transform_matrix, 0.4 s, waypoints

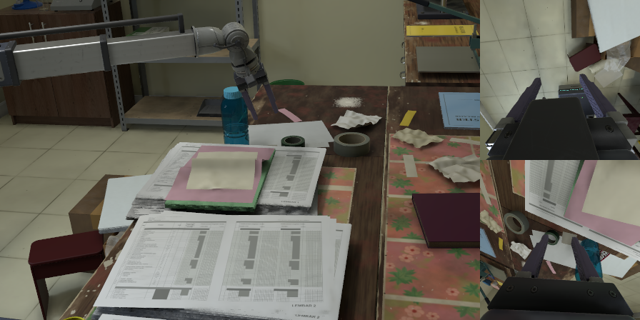R 461 -924 169, 29 -22 -93, -19 94 -28, 48. L 793 169 154, 0 0 -100, 0 -100 0, 80. Camera -1036 -1253 744, 87 24 -42, 23 -97 -7
right matrix: -0.938 -0.193 0.289 0.461 -0.260 0.941 -0.216 -0.924 -0.230 -0.278 -0.933 0.169; gripper: 0.048
left matrix: 1.000 0.000 -0.001 0.793 0.000 -1.000 0.002 0.169 -0.001 -0.002 -1.000 0.154; gripper: 0.080

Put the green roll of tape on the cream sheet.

right matrix: -0.912 0.245 0.329 0.506 0.150 0.946 -0.287 -0.950 -0.382 -0.212 -0.900 0.177
left matrix: 1.000 0.000 -0.001 0.793 0.000 -1.000 0.001 0.169 -0.001 -0.001 -1.000 0.154
